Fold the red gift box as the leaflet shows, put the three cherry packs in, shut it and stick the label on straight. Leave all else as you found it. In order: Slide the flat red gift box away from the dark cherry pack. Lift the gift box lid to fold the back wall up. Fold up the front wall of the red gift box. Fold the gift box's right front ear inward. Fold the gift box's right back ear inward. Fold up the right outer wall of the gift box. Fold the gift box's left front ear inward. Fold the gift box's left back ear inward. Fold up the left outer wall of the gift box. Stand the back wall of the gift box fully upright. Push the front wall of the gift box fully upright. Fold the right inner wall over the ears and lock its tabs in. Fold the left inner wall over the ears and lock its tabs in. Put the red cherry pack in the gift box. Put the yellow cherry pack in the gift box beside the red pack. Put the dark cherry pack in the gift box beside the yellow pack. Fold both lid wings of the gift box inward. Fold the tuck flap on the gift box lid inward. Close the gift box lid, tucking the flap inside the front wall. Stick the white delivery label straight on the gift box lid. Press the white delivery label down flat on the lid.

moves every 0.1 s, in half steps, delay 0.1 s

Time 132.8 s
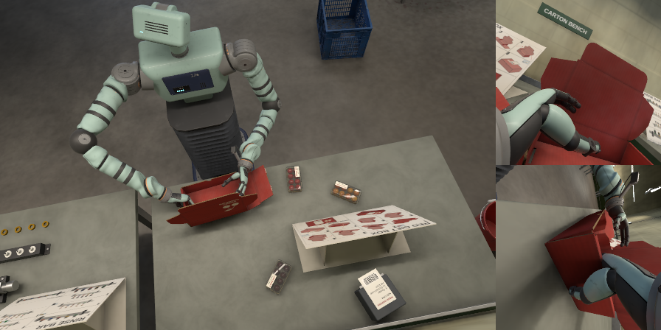C564 R409817348513588455597497522006t511534603i517552604m504553605e333730388 L461789363422521441448531580064t512499605i518423606m503423605e512802474

Rm500496499 L546474522484528459500
L544488513483530454500
Rt502509497 L543492511483532451500
Ri500496499 L541492513483532451500
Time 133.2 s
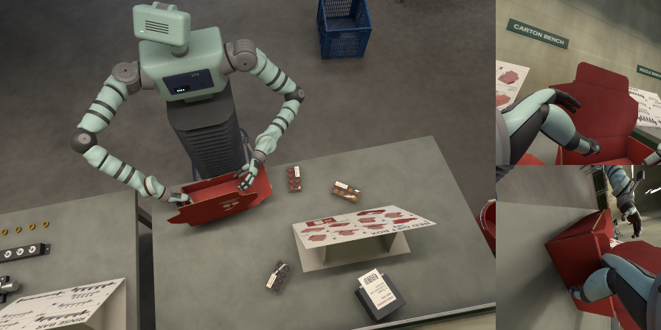C564 R409817348513588455597497522006t511534604i517552605m504553605e333730388 L469786367420539453476551583064t512499605i518423606m503423605e537779469

R500496503 L543490514483532451500
L543490514483532451500
L541490515483530451500
L540492514485530450500
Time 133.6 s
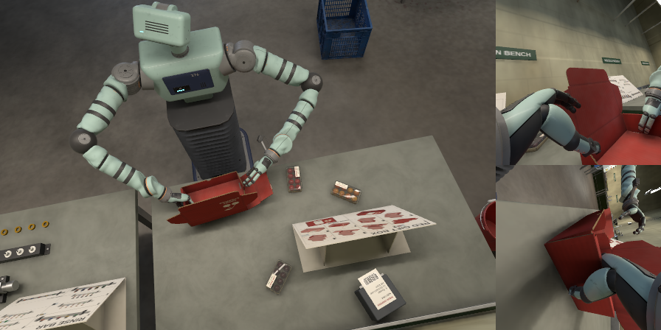C564 R409817348513588454597497522006t511534604i518552605m504553605e333730388 L480785370431564466522563575064t512499605i518423606m503423605e548755465

L540492514485532450500e513418481
L540492514483532451500
L541494515485532453500
L561506517490534459500
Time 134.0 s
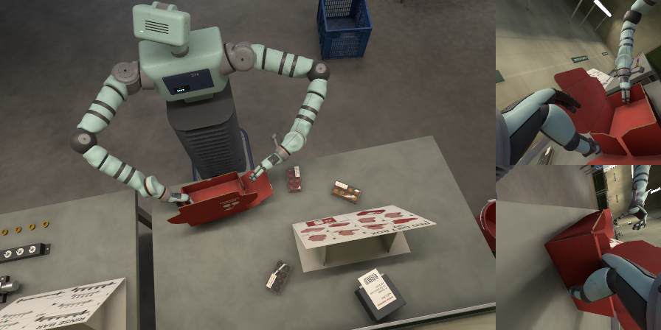C564 R409817348513588455597497522006t511534604i518552605m504553605e333730388 L489784373449580470556558560064t512499605i518423606m503423605e551739462

L582520518495538468500
L588528516500534482500
L580530512504528489500
L546520509503518495500
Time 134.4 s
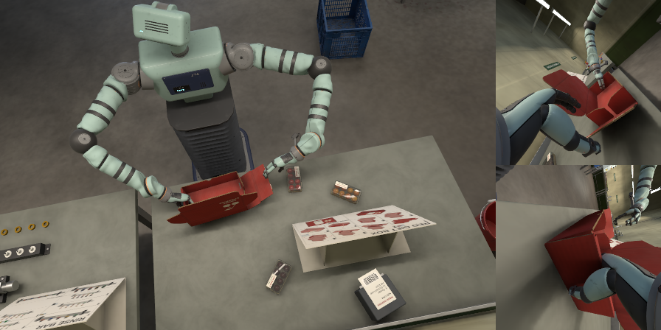C564 R409817348513588454597497522006t511534604i518552605m504553605e333730388 L509791377460589480581545538064t512499605i518423606m503423605e550738460

Rt501508497 L513504503
L498498501
hold
hold
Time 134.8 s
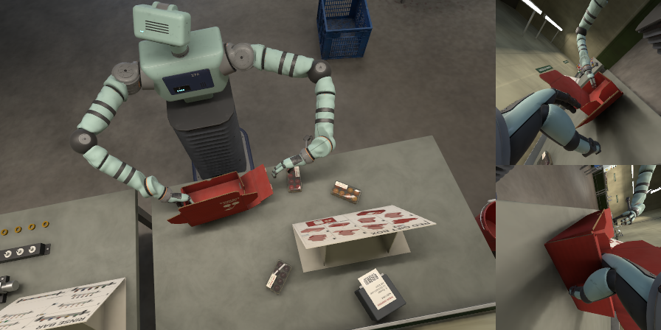C564 R409817348513588454597497522006t511534604i518552605m504553605e333730388 L511792377460590482582544536064t512499605i518423606m503423605e550738459

hold
R498498501 L496498501
L494496499
L496496501
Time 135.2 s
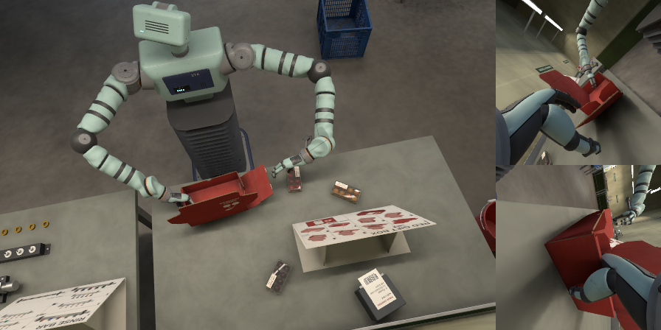C564 R409817348513588455597497522006t511534604i518552605m504553605e333730388 L511792377460590482582544536064t512499605i518423606m503423605e550738459

hold
R497498503
hold
L495506504
L492522506500498500500
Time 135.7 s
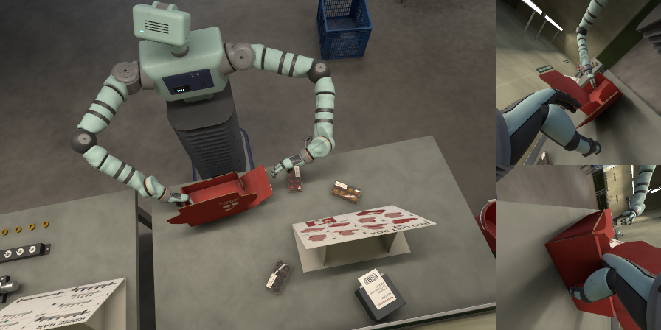C564 R409817348513588455597497522006t511534604i518552605m504553605e333730388 L510792377460590482582544536064t512499605i518423606m503423605e550739459

L486538509500496500500
L485552513498496501500
L485556513498496501500
L486552511498496501500
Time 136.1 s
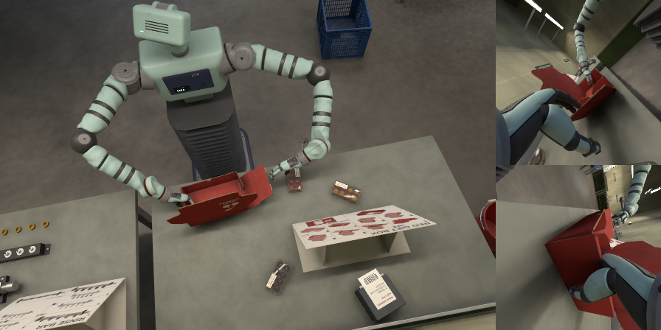C564 R409817348513588455597497522006t511534604i518552605m504553605e333730388 L507805379459589480580545539064t512499605i518423606m503423605e549745460

L485536507498498501500
L480512501498498504500
L476486496496500508500
L471466493496506508500
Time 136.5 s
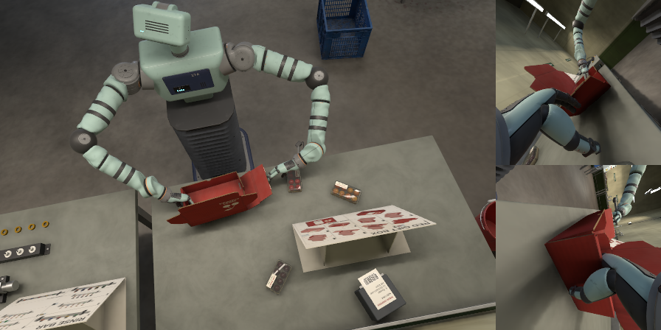C564 R409817348513588455597497522006t511534604i518552605m504553605e333730388 L504807379456587479578549538064t512499605i518423606m503423605e548748460

L466456490497508505500
L454452488
R498496501 L446454488498500501500
L440460484
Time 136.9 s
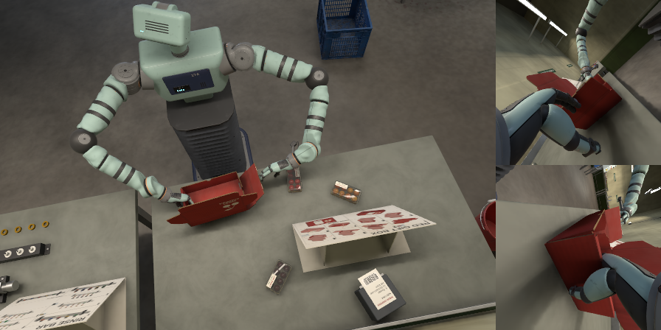C564 R409817348513588455597497522006t511534604i518552605m504553605e333730388 L493797375453586479578551535064t512499605i518423606m503423605e548746457

Rt500508497m500495498 L438470484500500503500
L436478482498500504500
L439486483498502504500
L443494484497506505500
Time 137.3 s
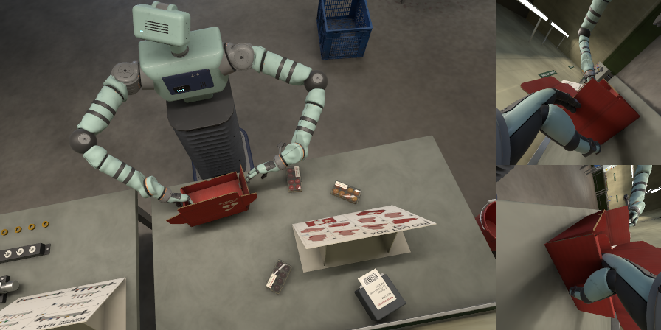C564 R409817348513588455597497522006t510534604i518552605m504552605e332730388 L481794372451585479577553534064t512499605i518423606m503423605e546746451

L450504487496508508500
L456510487498508507500
L459514487498508501500
L459518487499506496500
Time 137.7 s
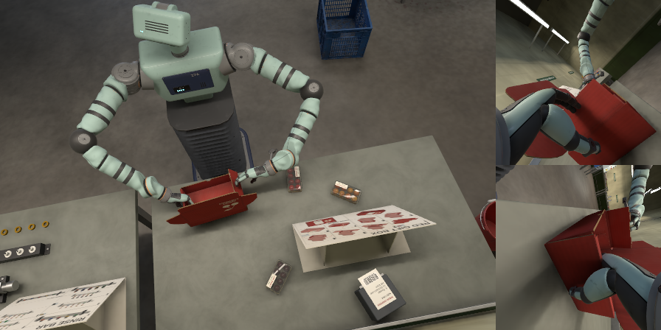C564 R409817348513588455597497522006t510534604i518551604m504552605e332731388 L471796368447582480577557528063t512499605i518425606m503423605e541752444

L460522489502506490500i500497499
L463526489504510486500
L471530490506510479500i500497499
L479532494508504472500i500499500
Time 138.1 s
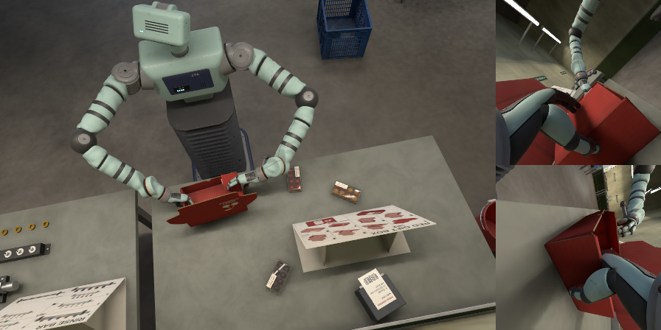C564 R409817348513588455597497522006t510534604i518551604m504552605e332731388 L463804365456589487586546525064t512499605i518422605m503423605e536751436

L489530499509500470500i500501501
L498528501508500472500m500499501
L504522502506500479500
L504508502503500487500
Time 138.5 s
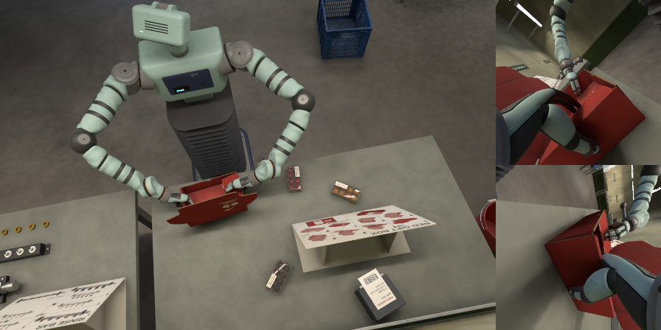C564 R409817348513588455597497522006t510534604i518551604m504552605e332731388 L463809365472596492592530527065t512499605i518422606m503422605e533745429

L503500503
Li500501500
L500498503
Lm501501500
L497500500t500496500i500499500m500499500
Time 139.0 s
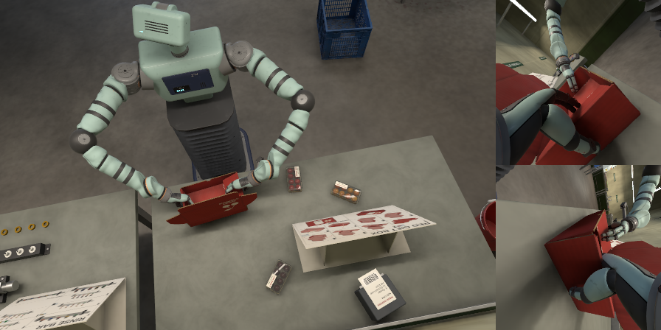C564 R409817348513588455597497522006t510534604i518551604m504552605e332730388 L463810365474596492592528527065t512499605i518422605m503421606e533744429

L492504496502500496500
Rt501510497 L492508496498500491500t500496500
L497506500493500488500t500496500
L503504503488498489500t500495500i500503500m500501500
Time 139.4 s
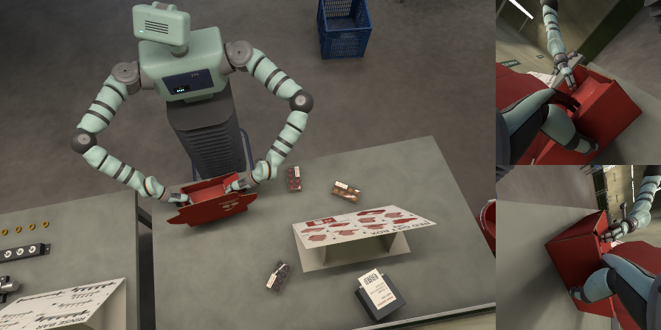C564 R409817348513588455597497522005t510534604i518551605m504552605e332730388 L462811365479597490594523526063t513496605i518420605m503420606e531743427

L504504505487498490500t500494500i500505501m500503500
L504504505485498489500t500494500i500506501m500504500
L505502503485498489500i500507501
L505502503485498489500t500496500m500503500
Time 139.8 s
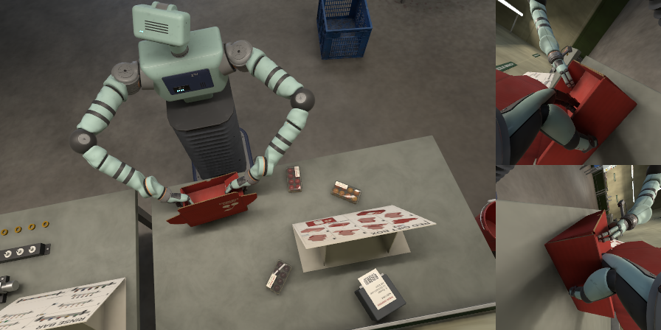C564 R409817348513588455597497522005t510534604i518552605m504552605e333730388 L464812365487597479595519526056t513491605i518422606m503423606e532739428

L504504505485498489500i499507500
L504502505485498489500t500497500i499507500m500502500
L505502503487496490500t500496500m500502500
L503502503487496490500t500496500m500503500
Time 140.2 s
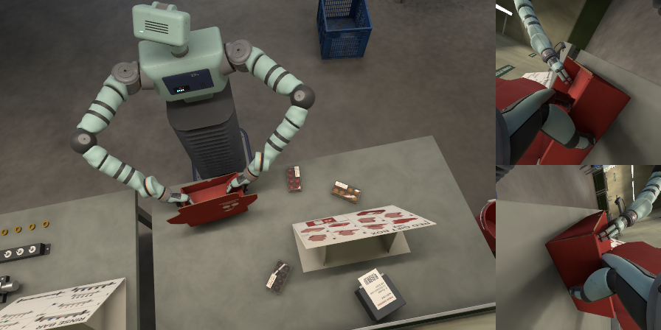C564 R409817348513588455597497522005t510534604i518552605m504552605e333730388 L465814365495595469596514526050t513487605i518425606m503426606e531732426

L501504504485498489500t500496500i500506500
L501502504487498490500t500496499i500506499m500503499
L502500506487496490500i500506499m500503499
L508500504487496490500t500496500i500507500m500503500
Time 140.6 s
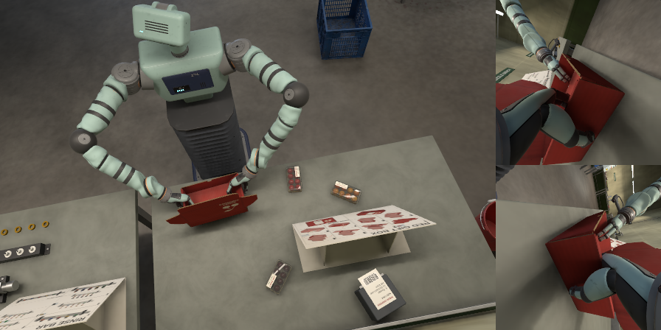C564 R409817348513588455597498522005t510534604i518552605m504552605e333730388 L465814365502591459596510527042t513483604i518428605m504429605e522719419

L510500502486498493500t500496500i500507500m500503500
L509502505491498495500i500507500m500503500
L508500506496500498500t500497500i500507500m500503500
L505500503t500497500i500507500m500503500e512514505
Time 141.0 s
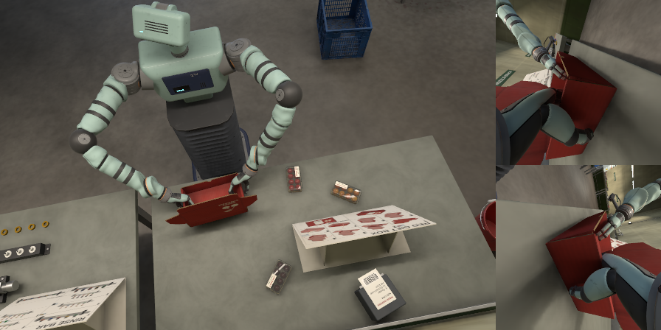C564 R409817348513588455597498522005t510534604i518552605m503553605e333730388 L467815365505588452596509527036t513480604i518431605m504432605e519717417

Lt500496499i499508500m500504500e512514505
Lt500494498i499508499m500504499
Lt500493499i499509499m500504500
R500496503500500500500 Lt500494499i500509499m500504500
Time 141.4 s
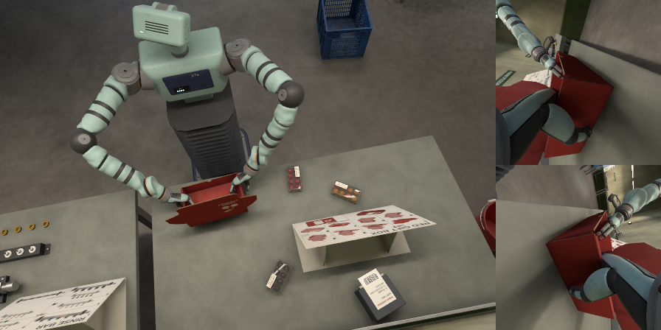C564 R409817348513588455597497522005t510535604i518552605m503553605e333730388 L468815365505588452596509527025t513474603i517436605m504436605e520718418

Lt501494499i500509499m500504500
Lt501492498i500510498m500505499
L505500503t501490497i500511498m500505499
Lt501489497i499512498m500505499
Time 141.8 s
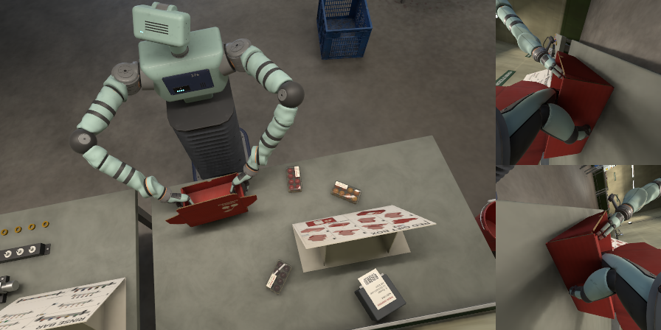C564 R409817348512588455598498522005t510535604i518552605m503553605e333730388 L468815365505588452596509527022t513472603i518437605m504438605e520718418

Lt501489497i499512498m500506499
Lt501489496i499513497
Lt501488495i500514496m500507498
Lt501487495
Lt501485495i500515497
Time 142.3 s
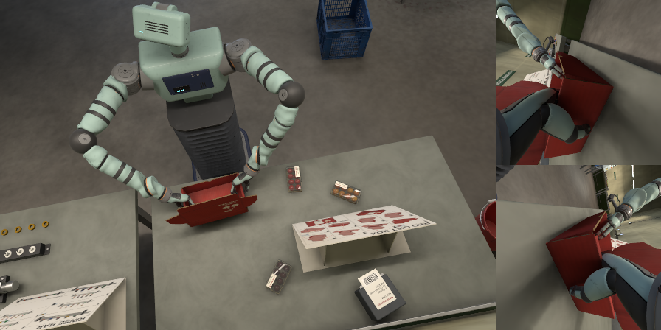C564 R409817348512588455598498522005t510535604i518553605m503553605e333730388 L468816365505588452596509527021t513472603i518438605m503439605e521718418

L503498503
Lt501484494i499516496m500507498
Lt501483493m500508498
Lt502482492i499518495
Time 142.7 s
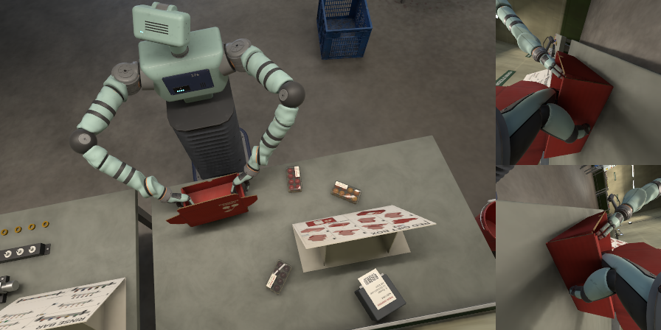C564 R409817348512588455598498522005t510535604i518553605m503553605e333730388 L468816365505588452596509527020t513471603i518438605m503439605e521718418

hold
Lt502481491i500519494m501509497
hold
Lt502479491i499520494m500510497
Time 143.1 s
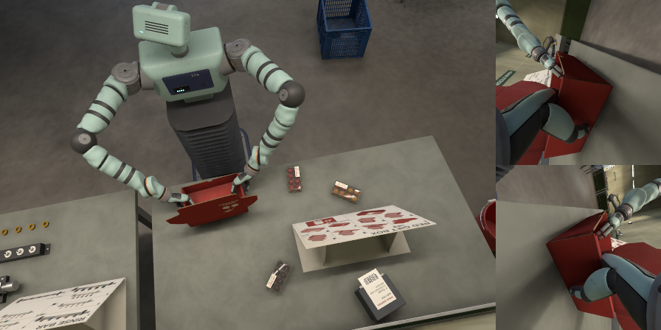C564 R409817348512588455598498522005t510535604i518553605m503553605e333730388 L468816365505588452596509527020t513471603i518439605m504439605e521718418

hold
Lt502477489i499520494m500510497
Lt503476488i500519494m501510497
Lt503475488i500519494
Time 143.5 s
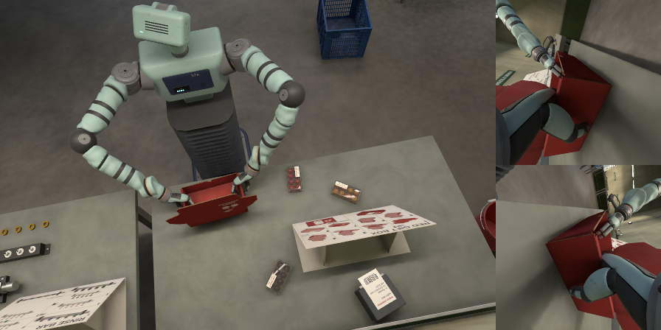C564 R409817348512588455598498522005t510535604i518552605m503553605e333730388 L469816365505588453596509527010t513468602i518445604m504445604e521718418

Lt503474487m500509498
Lt503474486i499517494m500508498
Lt503472485i499515494m500508498
Lt504471483i499516493m500508497
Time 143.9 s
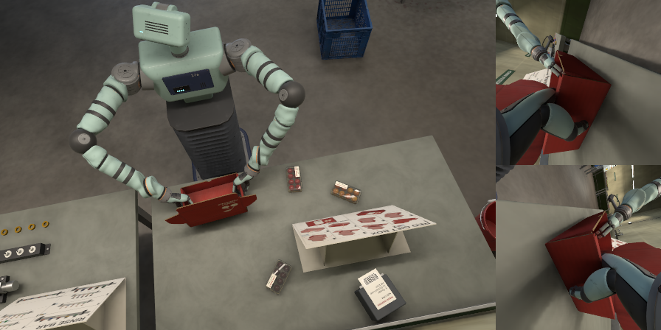C564 R408817348512588455598498522005t510534604i518552605m503552605e333730388 L469816365506588453596508527004t514466602i518450604m504448603e521718418

Lt504469482i498518492m500509497
Lt504469481m500509496
hold
hold
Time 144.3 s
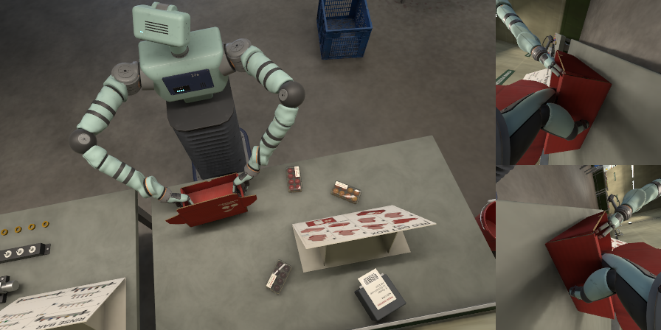C564 R409817348512588455597498522005t510534604i518552605m503552605e333730388 L469816365506588453596509527003t515466603i525451604m503449604e521718418

L498504504500500497500t501474486i492514494m500507498
L498510504502498496500t501478489i492511495m500505498
L498512501t500481491i493510496m501504499e495516494
L500518500t502483493i496508497e503526497
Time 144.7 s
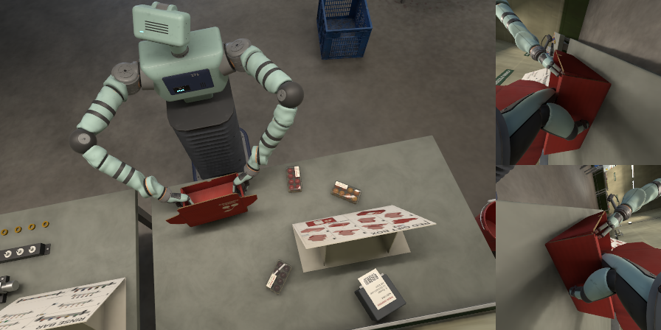C564 R408817348512588455597498522005t510534604i517552605m503552605e333730388 L469817365507588453596507528004t513466603i519450604m503449604e519718417

L500522500t503485494i498507498m501503499e507532499
L502526499t503486494i500508497e507534499
L502528499t503487495e503532497
L502530499i500507497
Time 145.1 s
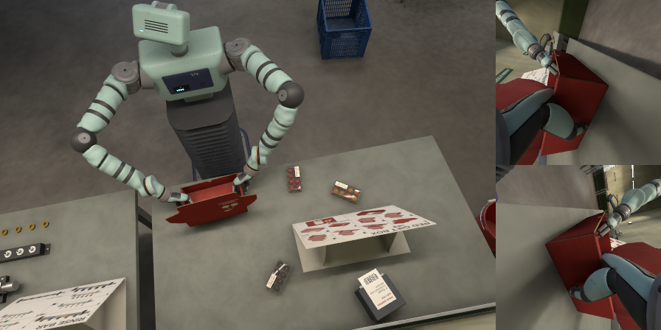C564 R408817348512588455598498522006t510534604i517551605m503552605e333730388 L468818366507588454596507529004t511467603i517451604m504449604e521721418

Lt504487496i500506498
Rt502510496m500497499 L503528497
Lt504487495m499502499
hold
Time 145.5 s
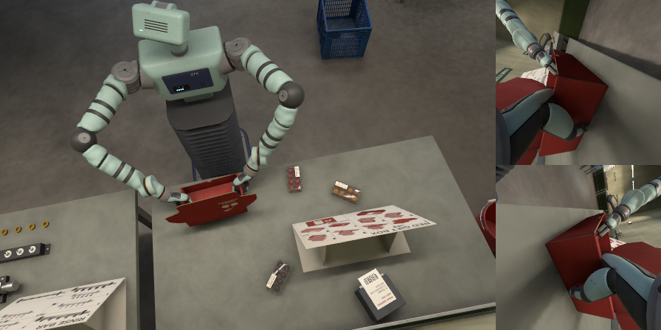C564 R408817348512588455597498522006t510533604i517551605m503552605e333731388 L468818366507589454596507528005t510468603i518451603m504450604e521721418

hold
Rt501511496 L504510499t504488496i500504499m500501500
R502498499 L504496499t504489496i500503499
L503494497t504490497i500503499m500501500
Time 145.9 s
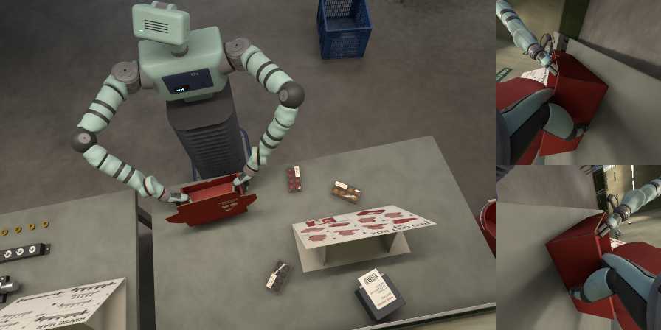C564 R409817348513588455597497522005t510534604i517551605m503552605e333731388 L468818365507589455596507528006t511468603i518450604m503449604e521720418

L500496500t502491497
R490498503500502500500 L492496499497502500500t502492497
R477498503500504500500 L481496495499504498500
R463498502499506498500 L466496487499508498500
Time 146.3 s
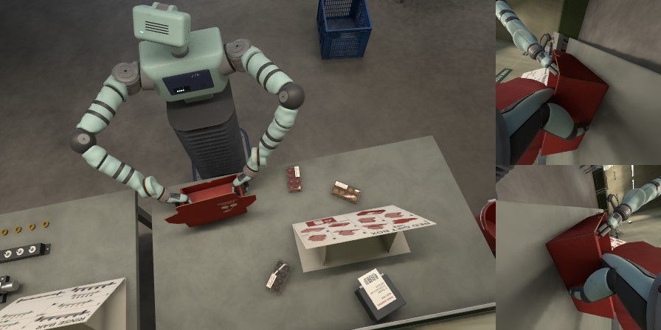C564 R406817348511588455598498520005t510534604i518552605m503552605e331730388 L467817364507588454596506527006t512468603i518450604m503449605e519720417

R453498502499508498500 L456496482497510500500
R457498501500508500500 L460496486498508501500t501492498
R471498503500506500500 L471498490500506500500
R486498501 L486498496
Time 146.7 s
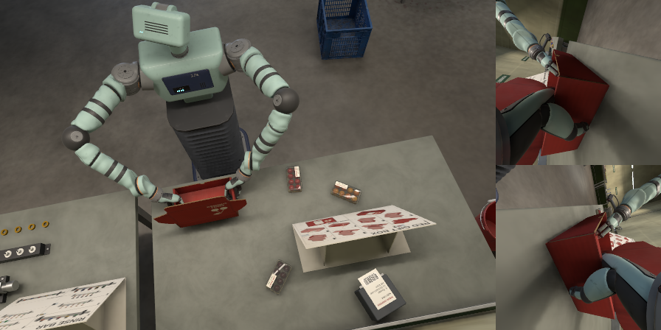C564 R397817347509588454599497514005t510534604i517552605m503552605e325729391 L458817360505588453598506521006t512468604i518450604m503449605e515722414

R497498503
Lt500492497m501502499
L500498503
Lm500503499
hold
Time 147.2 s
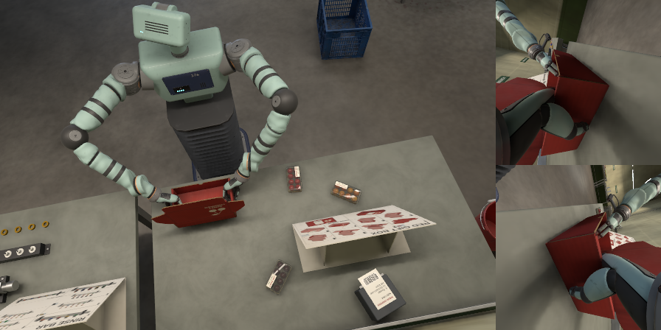C564 R397817347509588454599498514005t510534604i518552605m503552605e325729392 L458817360505588453598506521006t511468604i518450604m503449605e515722413

hold
L503496503
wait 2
Rt501507498i500497499 L500498503t500494498i500504499m500502499
Rt500502500i500499500m500499500 Lt500498500i500501500m500501500
Rt500499500i500501500m500501500 Lt500501500i500499500m500499500
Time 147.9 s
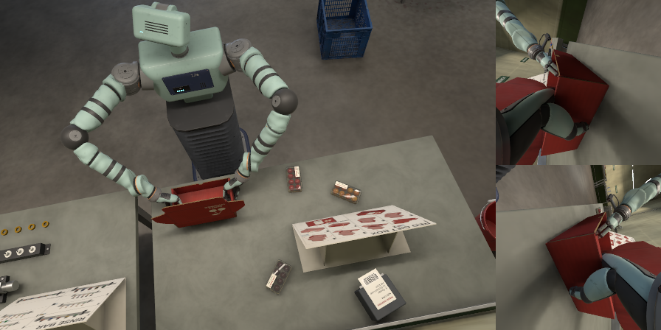C564 R397817348509588454599498514007t510533604i518553605m503553605e325729392 L458817360505588453598506521007t511468604i518449605m503448605e515722413

Rt500499500m500502500 Lt500501500i500499500m500499500
Rt500498500i500502500m500502500 Lt500502500i500498500m500498500
Rt500498500i500503500m500503500 Lt500502500i500497500m500497500
Rt501493500i500506500m500505500 Lt500508500i500494500m500494500
Rt502485500i500512500m500510500 Lt501514500i500488500m500489500
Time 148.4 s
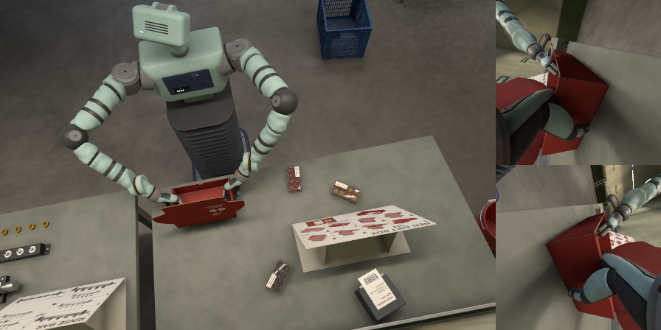C564 R397817348509588454599498515016t510529604i518557605m503558605e325729392 L458817360505588453598506521017t511473604i518444605m503443605e515722414

Rt502483500i500512500m500511500 Lt501515500i500488500m500490500
Ri500508500m500507500 Li500493500
Rt501493500i500502500m500502500
Ri500499500
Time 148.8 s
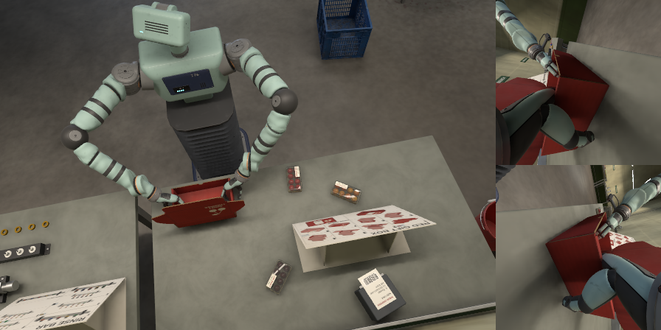C564 R397817348509588454599498514040t512514604i518567605m503566605e325729392 L458817360505588453598506521038t512485604i518435605m503435605e515722414

R500496503 L500496503i499500501
R501490504 L501490504t501501501
R499480508 L499480508
R497460518 L498460520e495464504
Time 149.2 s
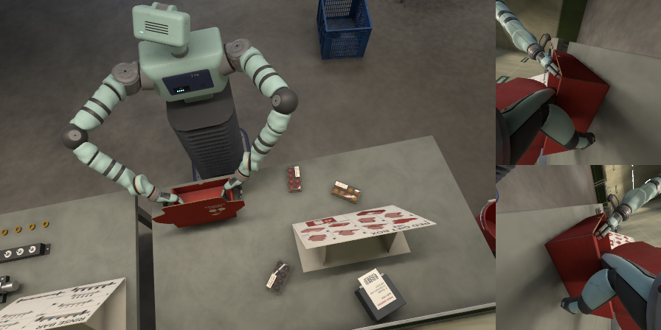C564 R397816348509588454599497515040t512513604i518566605m503566605e324727392 L459816361505588453598506521040t512487605i517435606m503434605e515720414

R496438529 L499438530e496440511
R496414527 L498414525e502424522
R498400517 L498400517e505424532
R495408509 L510410512e519438539
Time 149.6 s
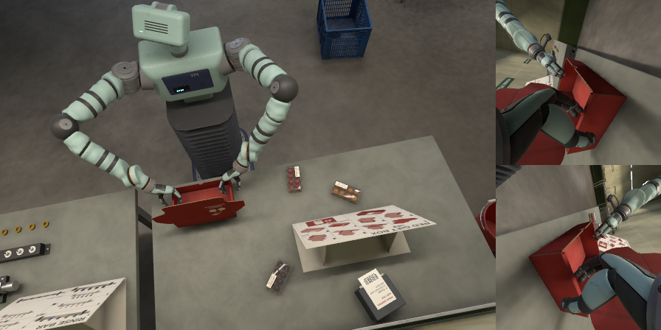C564 R396796353509588454599497515040t512513604i518566605m503566605e323710396 L458796366505588453598506521040t513487605i517435606m503434605e515703419

R481430505504500502500 L527432511503502500500e538470544
R448450506507498502500 L564458518507506499500
R415470510511498504500 L599486530512508498500
R399482513512498505500 L616500537512508498500
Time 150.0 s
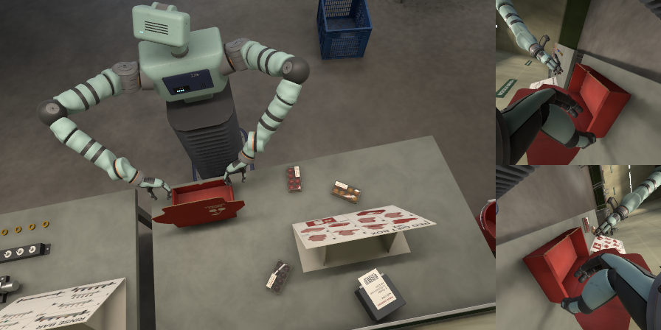C564 R385788354508590458599498515040t512513604i518566605m503566605e312706406 L471789370503590457598505517040t513487605i517435606m503434605e531703433

R398488514511498504500 L619508537512508498500
R405492513511498504500 L619510537512508498500
R420496509511498504500 L617510536513508500500
R454498504 L616512534514510499500
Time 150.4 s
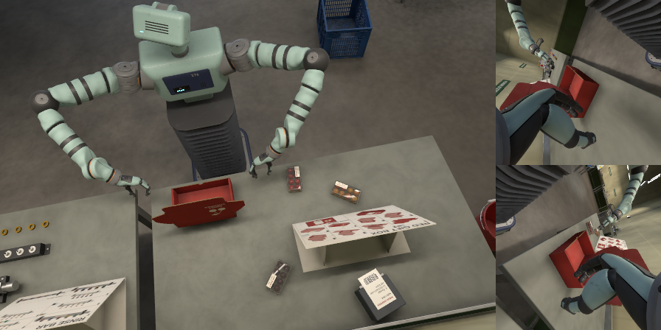C564 R363786357507594466599499517040t512513604i518566605m503566605e302709417 L501792379502594466599502511040t513487605i517435606m503434605e545714451

R486498501 L612512532513508497500
R498498501 L597510529512506498500
L580506525509506498500
L556504518506504498500
